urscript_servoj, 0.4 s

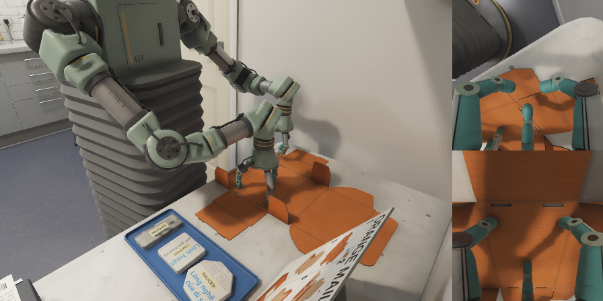R joints 43 -3 -63 79 82 -125 -30, 437 73 17, 0 1 -100, -74 67 1, 112, tips 0 -65 147, 57 32 146, -54 31 146. L joints 16 44 -26 108 96 -120 -29, 386 306 20, -3 -14 -99, 21 97 -14, 43, tips 0 30 132, 25 -15 133, -26 -15 133. Torso joints 397. Base. Camera 721 -561 538, -47 73 -49, 84 54 -1
servoj([0.7535, -0.0499, -1.1036, 1.3701, 1.4234, -2.1865, -0.5196]) # right
rq_move(53) # right
set_thumb([0.000, -0.065, 0.147]) # right
set_index([0.057, 0.032, 0.146]) # right
set_middle([-0.054, 0.031, 0.146]) # right
servoj([0.2855, 0.7705, -0.4532, 1.8774, 1.6680, -2.0899, -0.5074]) # left
rq_move(178) # left
set_thumb([0.000, 0.030, 0.132]) # left
set_index([0.025, -0.015, 0.133]) # left
set_middle([-0.026, -0.015, 0.133]) # left
set_torso([0.397])
set_base([0.000, 0.000, 0.0000])

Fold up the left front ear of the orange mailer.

servoj([0.7396, -0.0461, -1.1089, 1.3626, 1.3940, -2.1622, -0.5389]) # right
rq_move(50) # right
set_thumb([0.000, -0.066, 0.147]) # right
set_index([0.057, 0.033, 0.147]) # right
set_middle([-0.056, 0.033, 0.147]) # right
servoj([0.2639, 0.7351, -0.4444, 1.8390, 1.6303, -2.0447, -0.5647]) # left
rq_move(177) # left
set_thumb([0.000, 0.029, 0.132]) # left
set_index([0.026, -0.015, 0.133]) # left
set_base([0.000, 0.000, 0.0001])
